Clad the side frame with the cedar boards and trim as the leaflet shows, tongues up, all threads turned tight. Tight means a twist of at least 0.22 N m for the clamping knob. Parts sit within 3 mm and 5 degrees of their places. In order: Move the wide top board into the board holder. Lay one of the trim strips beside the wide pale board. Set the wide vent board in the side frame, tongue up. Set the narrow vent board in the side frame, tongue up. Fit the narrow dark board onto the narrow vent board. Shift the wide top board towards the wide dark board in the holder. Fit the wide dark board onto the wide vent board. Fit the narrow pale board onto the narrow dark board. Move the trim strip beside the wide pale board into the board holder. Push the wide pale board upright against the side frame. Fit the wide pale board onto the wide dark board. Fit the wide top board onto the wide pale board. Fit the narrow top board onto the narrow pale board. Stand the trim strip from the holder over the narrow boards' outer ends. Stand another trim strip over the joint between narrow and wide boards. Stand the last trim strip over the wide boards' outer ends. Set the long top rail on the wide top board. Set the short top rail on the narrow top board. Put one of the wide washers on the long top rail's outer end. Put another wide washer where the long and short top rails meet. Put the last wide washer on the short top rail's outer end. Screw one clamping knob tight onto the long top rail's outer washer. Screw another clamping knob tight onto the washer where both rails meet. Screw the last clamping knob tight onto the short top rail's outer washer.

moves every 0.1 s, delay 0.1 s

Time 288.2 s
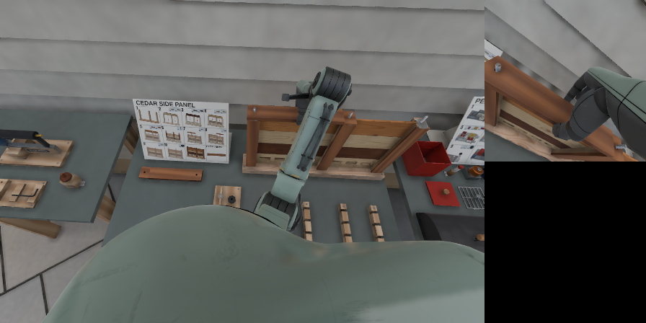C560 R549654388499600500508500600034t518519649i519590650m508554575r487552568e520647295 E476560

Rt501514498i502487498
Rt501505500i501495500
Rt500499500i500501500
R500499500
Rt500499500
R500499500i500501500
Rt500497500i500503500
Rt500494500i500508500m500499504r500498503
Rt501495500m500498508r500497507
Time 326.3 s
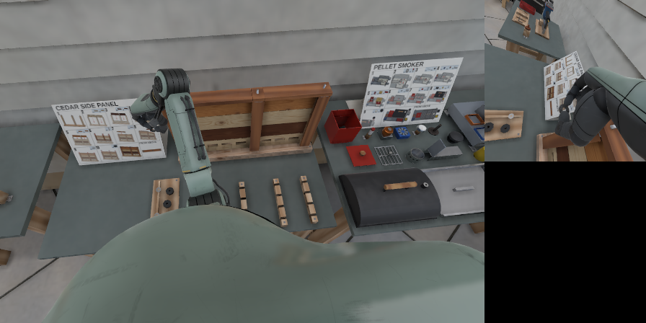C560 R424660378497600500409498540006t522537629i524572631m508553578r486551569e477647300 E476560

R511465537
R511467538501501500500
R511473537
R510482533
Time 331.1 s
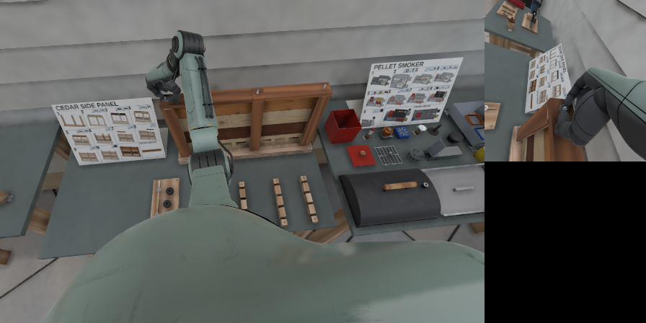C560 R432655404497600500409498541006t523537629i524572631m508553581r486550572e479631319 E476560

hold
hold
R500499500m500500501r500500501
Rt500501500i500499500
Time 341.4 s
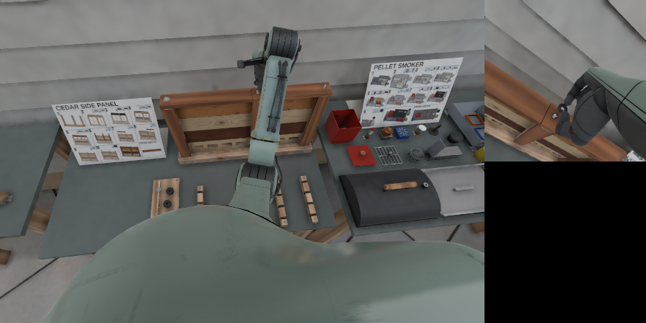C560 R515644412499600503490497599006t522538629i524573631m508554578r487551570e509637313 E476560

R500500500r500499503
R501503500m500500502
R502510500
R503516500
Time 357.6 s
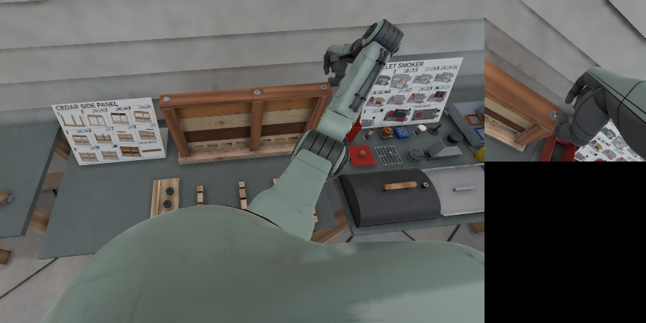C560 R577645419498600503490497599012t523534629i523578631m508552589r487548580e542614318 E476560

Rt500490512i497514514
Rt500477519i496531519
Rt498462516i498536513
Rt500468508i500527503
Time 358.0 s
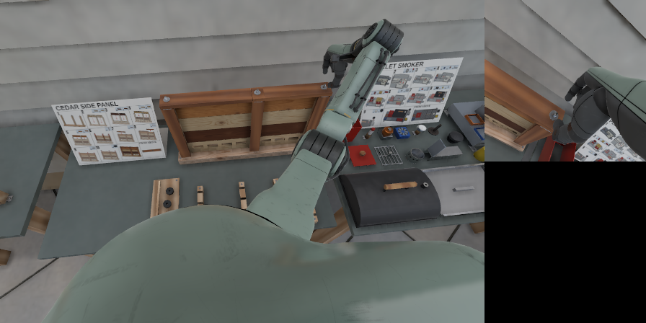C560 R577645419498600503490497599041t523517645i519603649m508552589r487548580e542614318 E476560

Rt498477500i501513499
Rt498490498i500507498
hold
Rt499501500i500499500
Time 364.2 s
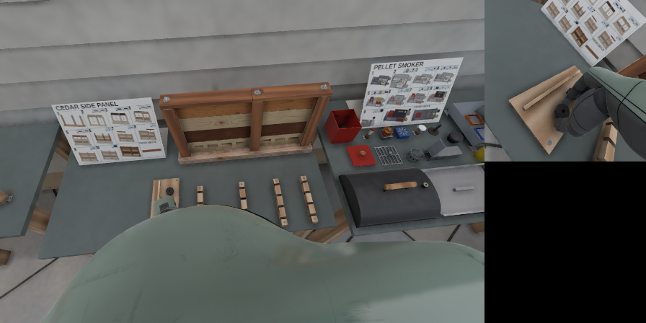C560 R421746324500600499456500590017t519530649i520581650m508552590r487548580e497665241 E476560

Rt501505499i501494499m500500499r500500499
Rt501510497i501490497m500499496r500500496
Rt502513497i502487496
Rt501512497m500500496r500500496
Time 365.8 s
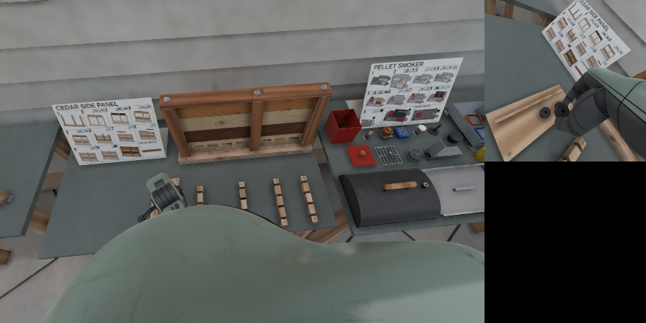C560 R423714338500600500439500579015t520532648i521579650m508553576r487551568e492665247 E476560

R503457530500488500500
R503458530500488499500
R504459530500488499500
R504459530500488500500
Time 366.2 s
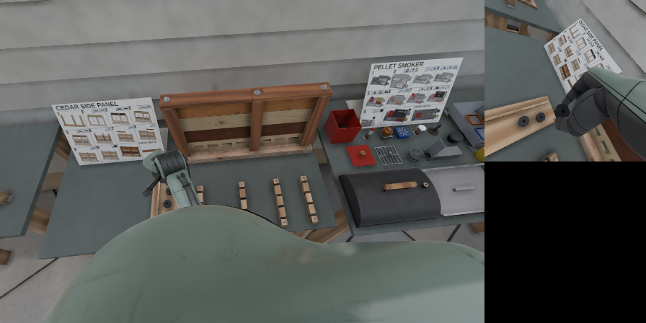C560 R424697350500600501426500568015t520532648i521579650m508554576r487552568e487664259 E476560

R503458531499488500500
R503458531499488500500
R504458530500488500500
R504458529500488500500
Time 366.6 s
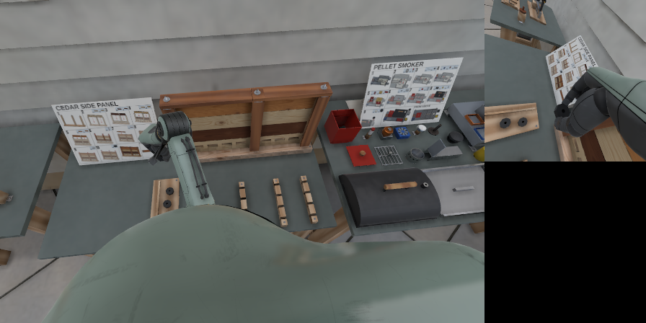C560 R426677365500600500414500551015t520532648i521579650m508554576r487552568e480656283 E476560

R503458530500488500500
R503458531500488500500
R504459532500488500500
R504460533500488500500
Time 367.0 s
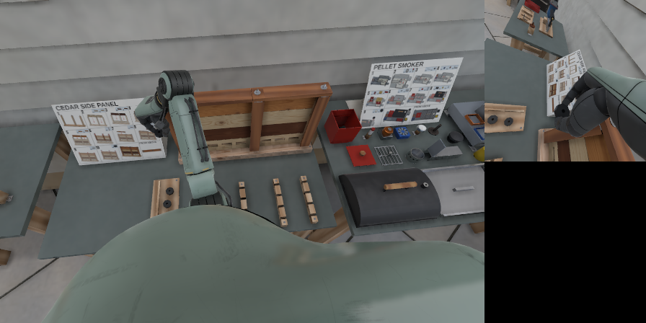C560 R428658378500600501406500534015t520532648i521579650m508554576r487552568e478644304 E476560

R504461534500488500500
R505461534500487500500
R505463534500487500500
R506471532500488500500
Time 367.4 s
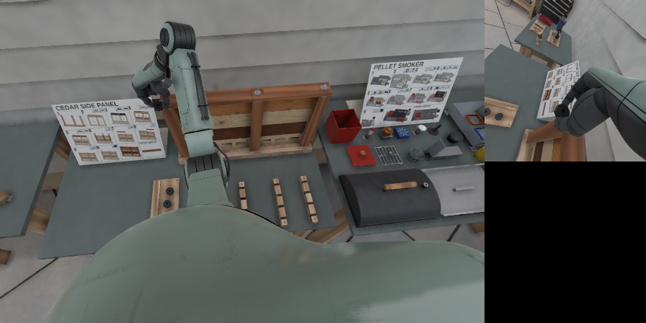C560 R430643391500600500401500517015t520532648i521579650m508554576r487552568e477630319 E476560

R505482529500489500500
R504500518501493500500
R502513508501497500500
R500513501
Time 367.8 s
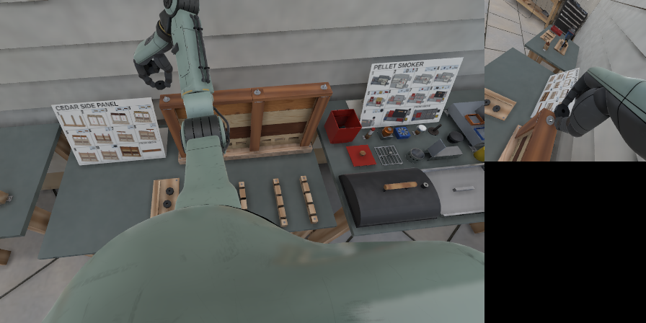C560 R432637403500600500400500501015t520532648i521579650m508554576r487552568e477614331 E476560

hold
hold
hold
R499508500
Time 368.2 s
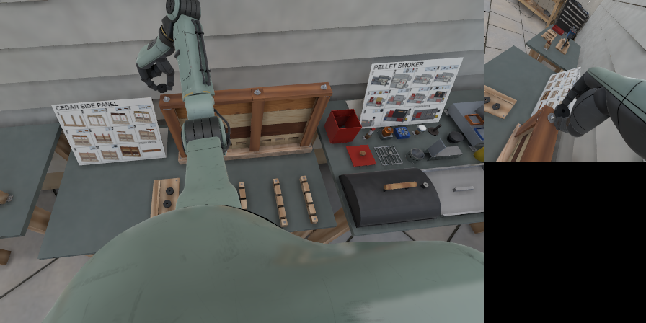C560 R432639404500600500400500500015t520532648i521579650m508554576r487552568e477615331 E476560

R499515501
R499516501
R500512500
R500509500
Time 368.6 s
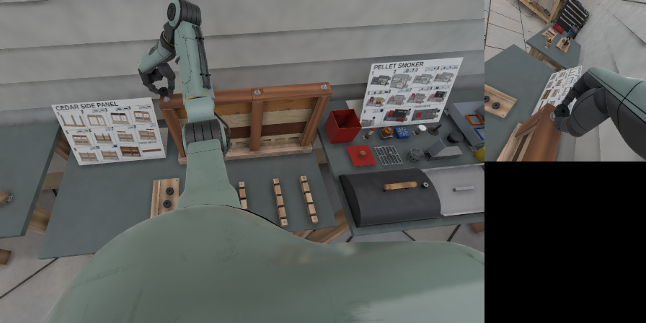C560 R432644404500600500400500500015t520532648i521579650m508554576r487552568e478617329 E476560

R500506500
hold
hold
R500500500
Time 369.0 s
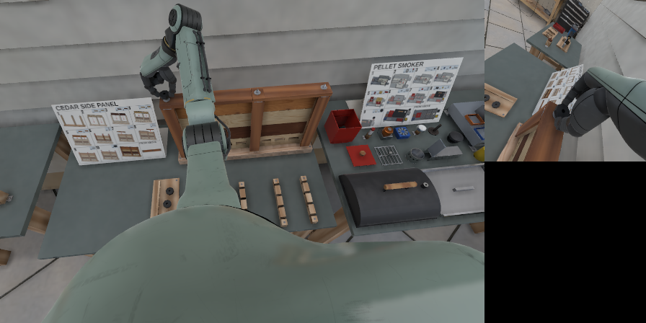C560 R432647404500600500400500500015t520532649i521579650m508554576r487552568e478617329 E476560

hold
hold
R500502500
R500504500
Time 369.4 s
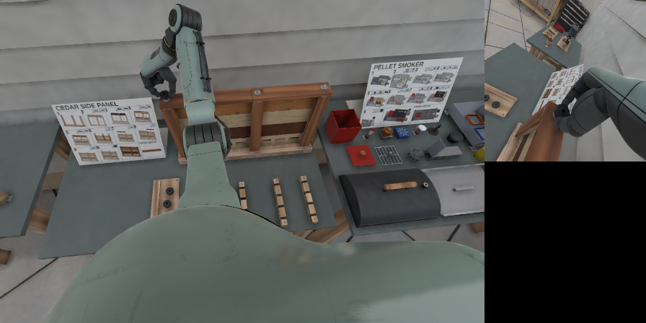C560 R432647404500600500400500500015t520532649i521579650m508554576r487552568e478617329 E476560

R500505500
R500504500
R500503500
R500504500
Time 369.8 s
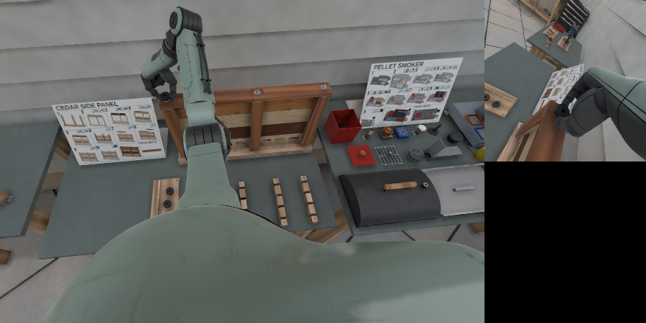C560 R432648404500600500400500500015t520532649i521579650m508554576r487552568e477618329 E476560

hold
R500500501
hold
hold
hold
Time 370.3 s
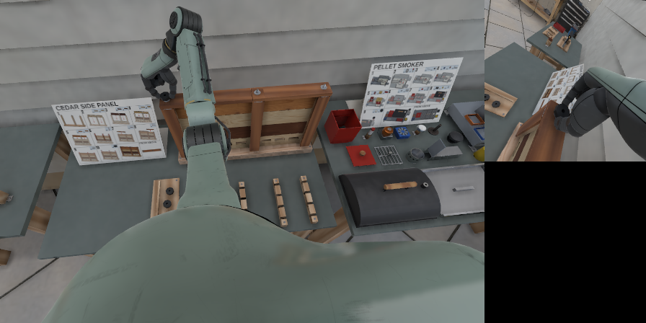C560 R432648404500600500400500500015t520532649i521579650m508554576r487552568e478618329 E476560

hold
hold
R500501500500515500500
R501501500500530500500
R502501499500536500500
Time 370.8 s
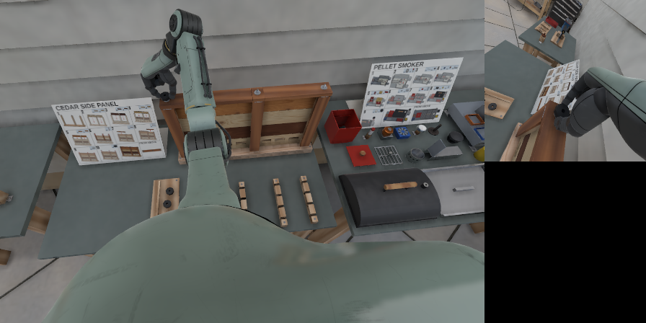C560 R432648404500600500402500522015t520532648i521579650m508554576r487552568e478624324 E476560

R501502499500539500500
R501502499500541500500
R501501499500543500500
R501502499500543500500
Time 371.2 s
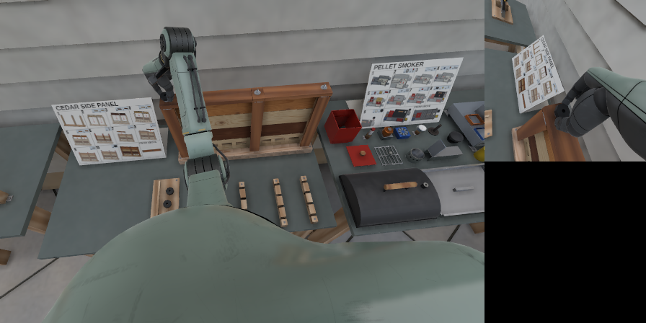C560 R432648404500600500427500568015t519532648i521579650m508554576r487552568e477633316 E476560

R501502499500543500500
R501501499500543499500
R500502499500543499500
R500502499500543499500
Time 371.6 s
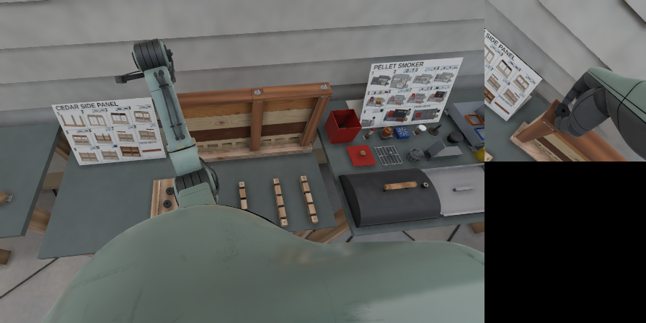C560 R432648403499600500483500599015t520532648i521579650m508554576r487552568e470639308 E476560

R500501499500544499500
R500502500499544499500
R500502500499543499500
R500501499500539499500
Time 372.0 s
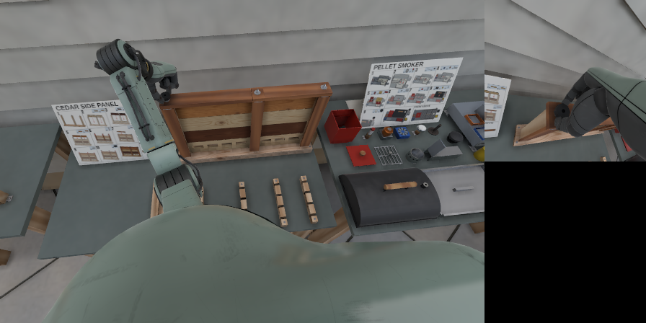C560 R432648404499600500547501589015t520532648i521579650m508554576r487552568e460635308 E476560

R500501499500523499500
hold
R500501500499501499500
hold
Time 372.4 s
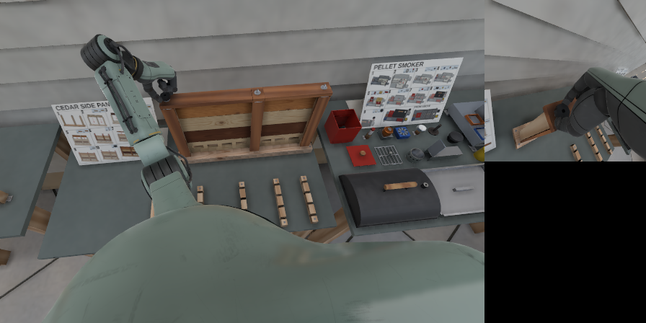C560 R432648403499600501570500572015t520532648i521579650m508554576r487552568e454629311 E476560

hold
R500501499500499500500t502509498i501490497
R500501499500498500500t500503500i500497500
R500501500500497500500t500499500i500501500
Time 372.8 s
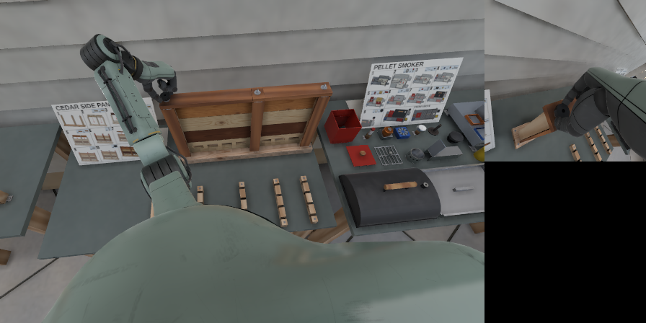C560 R432648403500600501569500572015t520532648i521579650m508554576r487552568e454628311 E476560

hold
R500501500499498500500t500499500
R500500500500494500500t500499500i500501500
R500500500500480500500t500496500i500503500
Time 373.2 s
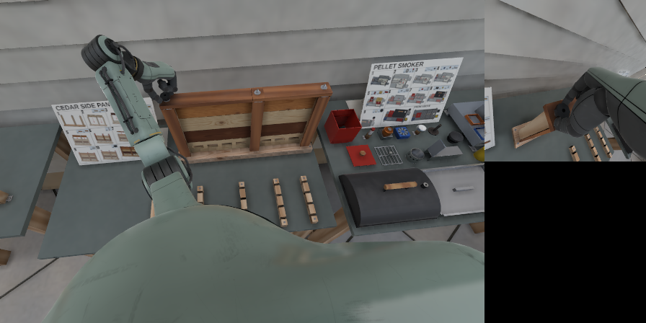C560 R432649403500600500565500576018t520530649i521581650m508554576r487552568e455630311 E476560

R500500500500466500500t500492500i499508500m500499504r500498504
R501500500500459501500t500491500i499510499m500500507r500499506
R502499500500458501500t500495500i499506500m500500507r500499506
R501500500500458501500i500502500m499500507r500499506
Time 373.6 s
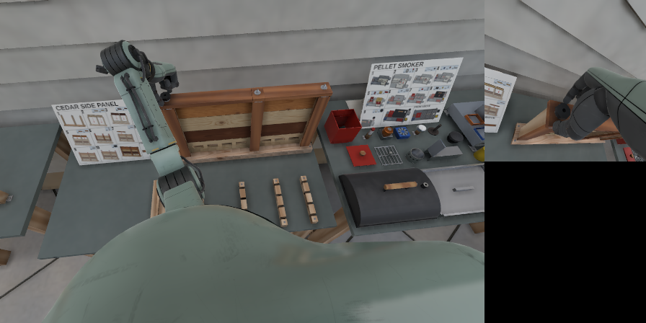C560 R432649403500600500521500598030t520522649i520590650m508553582r487551572e461636308 E476560

R500500501500458501500m499499506r500498505
R500500501500457501500m500499505r500498504
R500499500500457501500m500500502r500499503
R500499500500458501500m500500501
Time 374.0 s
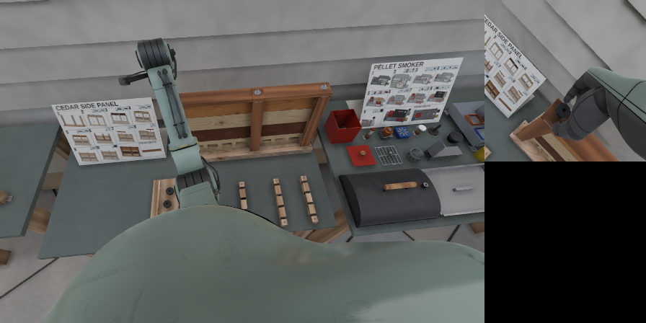C560 R432649403501600500451501587031t520521649i520591650m508552589r487548579e473638310 E476560

R501499500500461501500
R503499499500476501500m500500501
R504498498
R503498496499498501500
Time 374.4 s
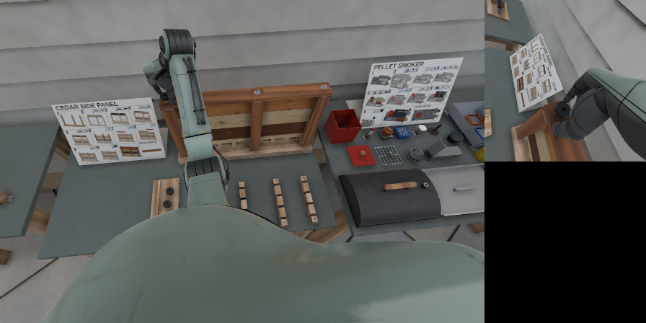C560 R433649403500600500423500564031t520521649i520591650m508552589r487548580e476634315 E476560

R502499497
hold
hold
hold
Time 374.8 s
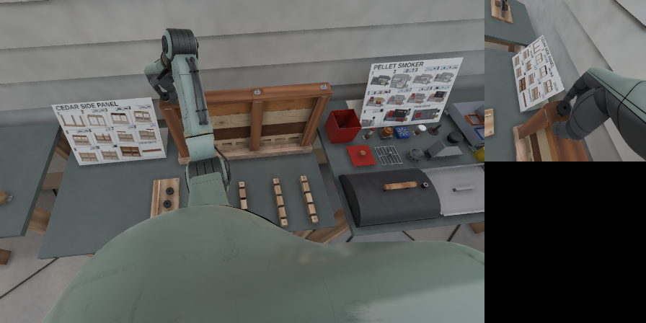C560 R434648402500600500422500563031t520521649i520591650m508552590r487548580e477635315 E476560

hold
R515499502
R528500502
R529501492
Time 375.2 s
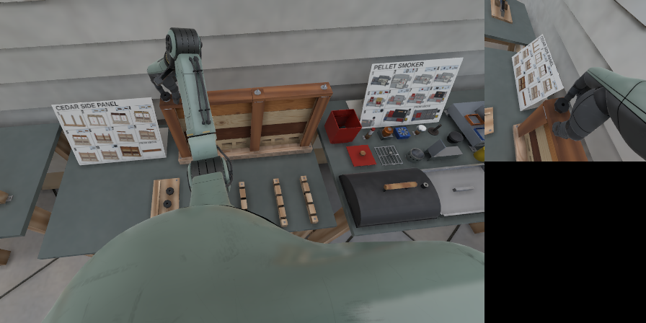C560 R439648403500600500422500563034t520522649i519596651m508552590r487548580e481635315 E476560

R521501479i500493499
R503500472i501491499
R485500472i502491499
R472501486
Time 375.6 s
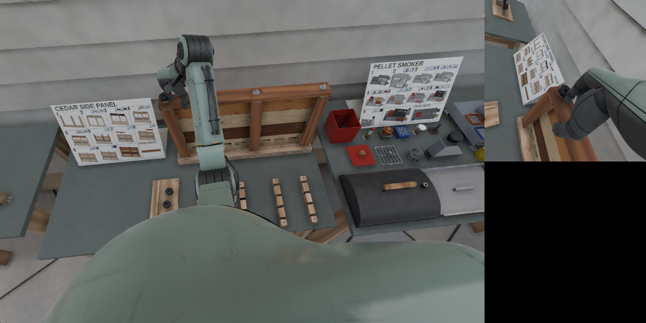C560 R441648394499600500423499564029t520521649i520586649m508552590r487548580e481641309 E476560

R470502505
R482502521i499505501
R498501529i498509502
R517501525i497510502
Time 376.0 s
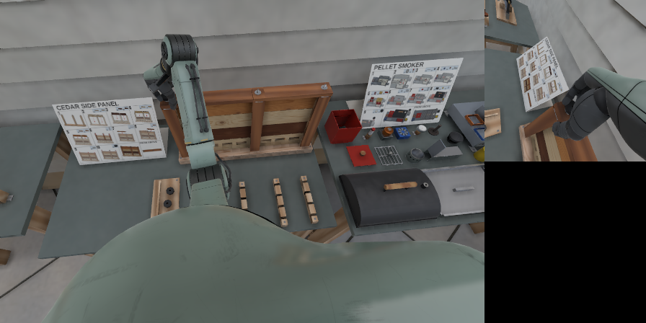C560 R433648398500600499422500562028t520522649i522584649m508552590r487548580e478638312 E476560

R531501515i497504500
R530501496
R521500479i500494499
R501499472i501494500
